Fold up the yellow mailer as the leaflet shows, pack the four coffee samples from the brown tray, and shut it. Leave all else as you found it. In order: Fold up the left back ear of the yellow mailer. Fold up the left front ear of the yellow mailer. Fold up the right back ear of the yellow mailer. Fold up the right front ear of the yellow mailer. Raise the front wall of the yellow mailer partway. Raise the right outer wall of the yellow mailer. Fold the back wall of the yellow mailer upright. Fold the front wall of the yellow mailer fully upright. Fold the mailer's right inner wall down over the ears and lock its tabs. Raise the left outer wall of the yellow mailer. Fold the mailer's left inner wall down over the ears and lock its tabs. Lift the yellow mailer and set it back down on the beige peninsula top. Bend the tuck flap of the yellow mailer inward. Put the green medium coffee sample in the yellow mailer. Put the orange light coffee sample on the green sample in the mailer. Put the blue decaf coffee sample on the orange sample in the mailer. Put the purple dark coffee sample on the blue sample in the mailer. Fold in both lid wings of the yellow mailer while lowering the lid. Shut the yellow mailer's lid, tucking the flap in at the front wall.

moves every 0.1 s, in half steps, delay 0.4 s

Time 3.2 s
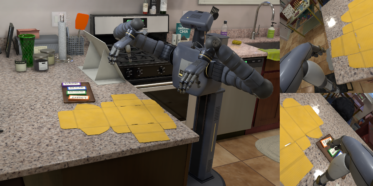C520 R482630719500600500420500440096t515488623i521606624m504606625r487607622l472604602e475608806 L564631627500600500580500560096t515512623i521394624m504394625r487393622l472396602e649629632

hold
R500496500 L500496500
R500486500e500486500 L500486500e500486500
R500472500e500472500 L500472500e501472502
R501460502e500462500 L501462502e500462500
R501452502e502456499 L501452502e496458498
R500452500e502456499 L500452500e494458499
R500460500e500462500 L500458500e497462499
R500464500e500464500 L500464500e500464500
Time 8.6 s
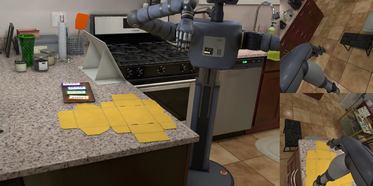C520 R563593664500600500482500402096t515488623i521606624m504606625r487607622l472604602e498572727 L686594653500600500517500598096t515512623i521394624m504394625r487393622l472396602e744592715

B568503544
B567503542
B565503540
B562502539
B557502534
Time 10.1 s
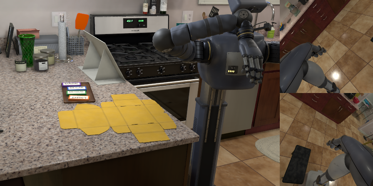C520 R610594566500600500520500402096t515488623i521606624m504606625r487607622l472604602e528572598 L729595601500600500480499598096t515512623i521394624m504394625r487393622l472396602e760592680

L497502495 B499501470
B499501464
R497500499 B498501457
R497498502 L498498501 B497501451
B497501446
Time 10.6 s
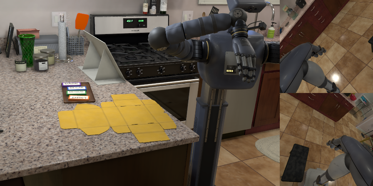C520 R603594568500600500515500401096t515488623i521606624m504606625r487607622l472604602e524572602 L723594596500600500485500599096t515512623i521394624m504394625r487393622l472396602e759592674

B496501441
B496501436
B496501432
R498500501 L498500501 B497501428
B496501425
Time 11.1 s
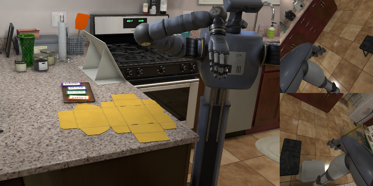C520 R580593575500600500496500400096t515488623i521606624m504606625r487607622l472604602e509572621 L703594580500600500504500600096t515512623i521394624m504394625r487393622l472396602e754592651

B496501422
L498498501 B496501420
B496501419
L500500500 B496501418
B496501418
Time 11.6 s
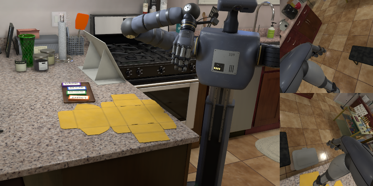C520 R548594592500600500469500405096t515488623i521606624m504606625r487607622l472604602e494572656 L668595563500600500531500595096t515512623i521394624m504394625r487393622l472396602e737592619

B496501418
B496501419
B496501421
B496501424
B497501427
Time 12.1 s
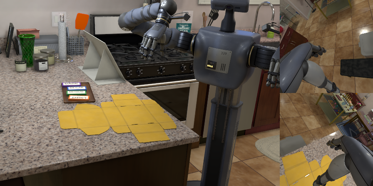C520 R520594622500600500441500419096t515488623i521606624m504606625r487607622l472604602e488572699 L625594557500600500559500581096t515512623i521394624m504394625r487393622l472396602e708592589

B497501431
B497501434
B497501439
B498501445
B498501450
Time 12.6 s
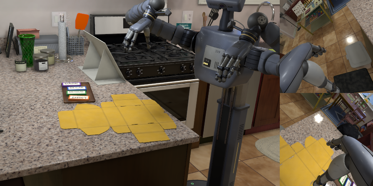C520 R504594657500600500420500440096t515488623i521606624m504606625r487607622l472604602e496572741 L585594564500600500580500560096t515512623i521394624m504394625r487393622l472396602e673592570

L503500498 B498501455
R501500497 B498501462
B499501469
B499501476
B500501482
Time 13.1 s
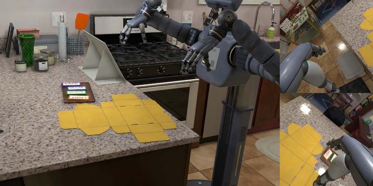C520 R498594685500600500409500459096t515488623i521606624m504606625r487607622l472604602e509572769 L558594577500600500591500541096t515512623i521394624m504394625r487393622l472396602e643592563

R501500497 L502500499 B500501490
hold
hold
B500500500
R502500499
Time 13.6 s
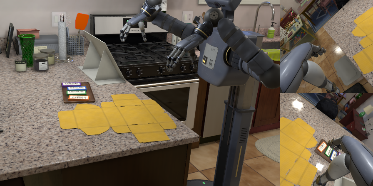C520 R498594697500600500405500468096t515488623i521606624m504606625r487607622l472604602e518572782 L547594584500600500595500532096t515512623i521394624m504394625r487393622l472396602e629592562

R505504497498498497500
R509512492495496492500
R516518485491496487500
R525522479485494481500e500510507
R532526472482492476500e501510509
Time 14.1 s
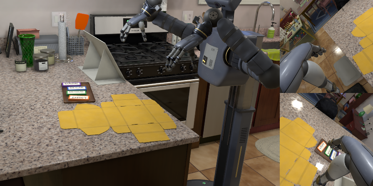C520 R498594697500600500405500468096t515488623i521606624m504606625r487607622l472604602e519572782 L547594584500600500595500532096t515512623i521394624m504394625r487393622l472396602e628592562

R540526469480492470500e497522509
R549526465476492463500e497526509
R554522462470492458500e499528513
R560516461467496450500e498532516
R565506460464498445500e499534513
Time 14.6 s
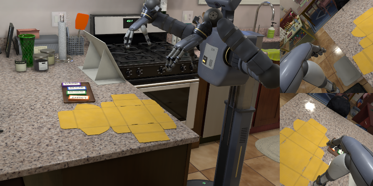C520 R505599691518598488408512462096t515488623i521606624m504606625r487607622l472604602e518574783 L547594584500600500595500532096t515512623i521394624m504394625r487393622l472396602e628592562

R567494461462502439500e501534516
R563478461461506433500e502536518
R552464463459510426500e503540519
R539452468459516419500e505542518
R520440472460522414500e507544522
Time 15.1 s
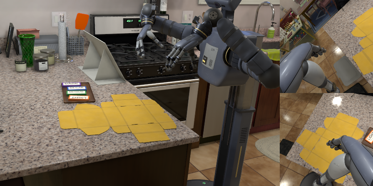C520 R523603679559572463422538450096t515488623i521606624m504606625r487607622l472604602e517583786 L547594584500600500595500532096t515512623i521394624m504394625r487393622l472396602e628592562

R495430477463526410500e508540519
R471428481465530406500e505536516
R447432485467534402500e506530513
R427440488471536402500e504522507
R411454491478536400500e501518502
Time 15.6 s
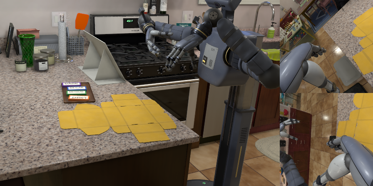C520 R534587669578498438453564439096t515488623i521606624m504606625r487607622l472604602e518593791 L547594584500600500595500532096t515512623i521394624m504394625r487393622l472396602e628592562

R402470492480536401500e496516491
R401492491486536402500
R404512489491536403500
R416534488497536404500e486494475
R430554488503534405500e484498472
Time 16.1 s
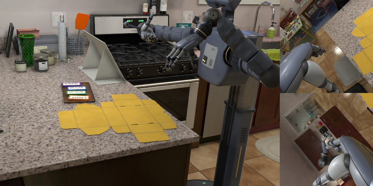C520 R513568665517430431496570428096t515488623i521606624m504606625r487607622l472604602e520600793 L547594584500600500595500532096t515512623i521394624m504394625r487393622l472396602e629592562

R447576492509532408500e484494465
R463592495513532410500
R478602500517530413500
R493608504518528414500
R507610510519528416500
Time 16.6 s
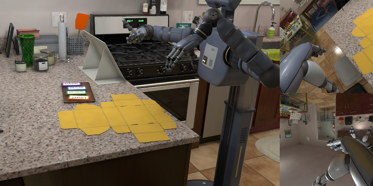C520 R487578663434451443529554421096t515488623i521606624m504606625r487607622l472604602e516600788 L547594584500600500595500532096t515512623i521394624m504394625r487393622l472396602e628592562

R516610513520528418500
R522602515518528421500
R528592513515528424500e492506477
R531582511511528426500e494504480 Le503498501
R532570508507528431500e495508482
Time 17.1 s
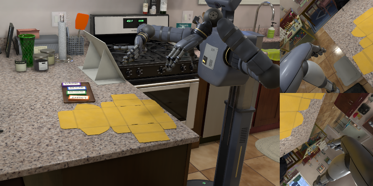C520 R483610665410527464544536417096t515488623i521606624m504606625r487607622l472604602e513598779 L547594584500600500595500532096t515512623i521394624m504394625r487393622l472396602e628592562

R532560505506528436500e496514483
R528550503507526441500e496512483 Le497504499
R524540501505524446500e496510483
R522530497504524455500e498512489
R519524497503522460500e499512491
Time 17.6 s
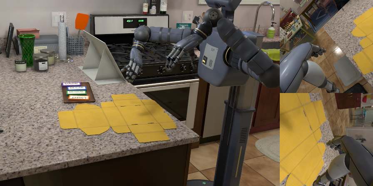C520 R492635669445583490538515409096t515488623i521606624m504606625r487607622l472604602e511600773 L547594584500600500595500532096t515512623i521394624m504394625r487393622l472396602e629592562

R518518498503518467500e499508496
R513512498502514475500e499508496
R509508499501510480500e499506496
R506506498501506487500e500502500
hold
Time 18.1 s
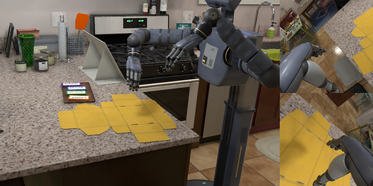C520 R500645669486599502521505402096t515488623i521606624m504606625r487607622l472604602e510603769 L546594584500600500595500532096t515512623i521394624m504394625r487393622l472396602e628592562

hold
R500498500500500500500
hold
hold
Lm500501500
Li498500500m500515500r500508501l500501501
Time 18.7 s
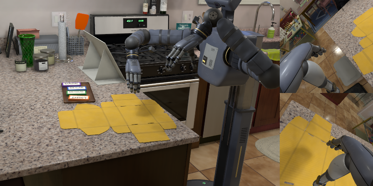C520 R503647669499600504515504401096t515488623i521606624m504606625r487607622l472604602e510604768 L547594584500600500595500532096t515512623i521394624m504394625r487393622l472396602e628592562

Li496500500m500547485r500538496l502520507
Li495500500m501555465r502563471l505552498
Lm502541453r502553450l507562471
Li498500500m502517464r502526452l505541452
Lm501505483r501505473l502513464
Lm501502495l500501485
Ll501500498
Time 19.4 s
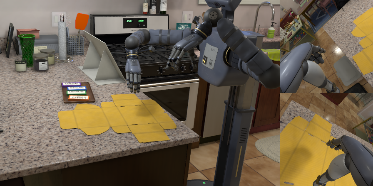C520 R503647669499600504515504401096t515488623i521606624m504606625r487607622l472604602e510604768 L547594584500600500595500532080t515512623i517394624m504439610r487434616l474420609e628592562

Rm500499500 Lm500500499r500500498l501500498
Ri498500500m500485500r500492501l500499501 Ll501500498
Ri496500500m500453485r500462496l502480507
Ri495500500m501445465r502437471l505448498 Ll500500498
Rm502458453r502447450l507438471
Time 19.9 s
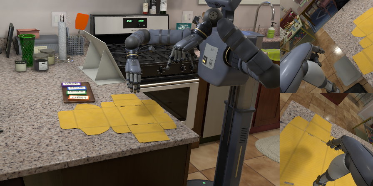C520 R503647669499600504515504401096t515488623i521606624m504606625r487607622l472604602e510604768 L547594584500600500595500532072t515512623i515394624m507457575r490460567l479462563e628592562

Ri498500500m502482464r502474452l505459452
Rm501495483r501495473l502486462 Ll500499499
Rm501499495l500500483
Rr500501497
R500526500t500508501i500492501m500500499r500501498l501501497 L473516513500512500500t500492502i500508502
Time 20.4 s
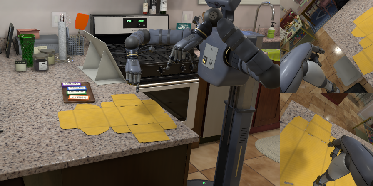C520 R503647669499600504515504401072t515488623i516604624m505546585r489541583l478543589e510604768 L547594584500600500595500532072t515512623i515394624m506456574r490460566l479462560e628592562

R500570500t500512501i500489501 L423544539501536502500t500488501i500511501
R498602501t500513501i500487501 L389566553502552503500t500489501i500512501
R496614501t500511497i500487491 L385576554503556505500t500490499i500512494
R498608501t500511491i500486486e509546499 L394580550502556506500t500491493i500512487
R503596501t501513483i501488484e509542496 L408582546502558506500t500488486i501512483
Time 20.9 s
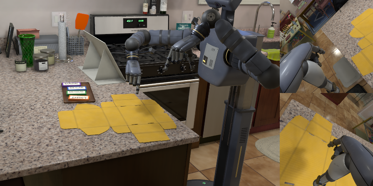C520 R503651668499600504515504401064t515492624i515600625m506544575r490541566l479539560e510605768 L542597586500600500597500525066t515508624i515399625m506456574r490460566l479461560e627593562

R503574501i500497492e508536495 L418586542502558506500t500489484i500506490
R501550502i500497496e506522498 L424588538502556506500t500495491i500503495
R500530500t499501500i500499500 L431592533503556505500t500498497i499500500
R499522503t500508499i501492497m500500498r500500498l500500498 L439596528503556505500t500495500i501505499m500500499r500499499l500500499
R498522504t500511498i501491498m500500497r500500497 L448598522502556506500t500497497i500501499m500500501r500499500l501500500
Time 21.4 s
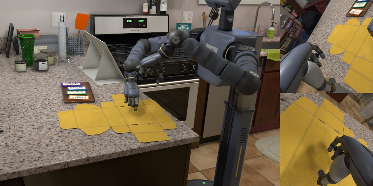C520 R503680669500600504515504401032t517513612i516578610m506543574r490541566l479539559e512619767 L514619600498600503596503471035t516489615i516421610m506456574r490460566l479461560e608601564

R498522504502500499500m500500497r500500497l501500497 L454600518502556506500t500494498i501505498m500500499r500500499l500500499
Rt500508499i500498500m500500497r500500497 L464604511502556506500t501500498i500499499m500500501r500500501l500500501e445540541
Rt500503500i499502502m500500497r500500497l501501498 L474606505501556504500t500501499e446536545
Rt500500501i499504502m500500497r500500497l500500498 L485606503501548504500e453538545
Rt500499501i499506503m500500497r500500497l500500498 L491612501501530502500e469540540
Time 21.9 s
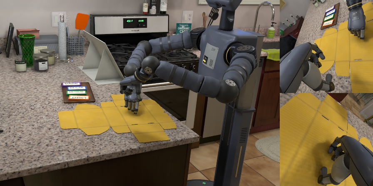C520 R503684669499600503515504401023t516519606i517570605m506544572r490540563l479539558e513622767 L498644609496600507567508426027t516482608i516424608m506456574r490460565l479461559e590614572

Rt500497501m500500497r500501498l500501498 L496588498501514502500e485530524
Ri499507503m500500499r500501500l500501500 L498542497
Rm500500502r500501502l500500501 L498508497498500501500
Rt500497501m500500503r500500503l500499502
Rm500500503l500499502 L497500499
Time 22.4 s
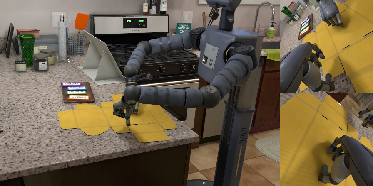C520 R503684669499600503515503401018t516522605i518568604m506544567r490540559l479540554e513622767 L493673611497599510533510406027t516482606i516424607m506456575r490460566l478461560e577625584

Ri499505503m500500503r500500502l500500502
Rr500500502l501500502
Rm500500502 L494502499
Rt500497501r500499502 L494502499
Rm500500501l500500501
hold
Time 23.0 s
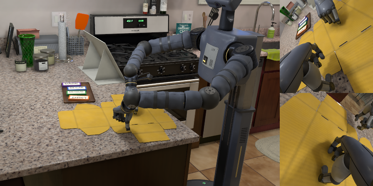C520 R503684668499600503515503401021t516521605i517571605m506543570r490541562l478539556e513622767 L493676611496599510532510406027t516482606i516424607m506456575r490460566l478461560e577627585

Rm500500501
L497506499
R501520504497500499500 L498524501
R499524506493500497500i499505502 L501540504
R499524506 L499538506
L496528505
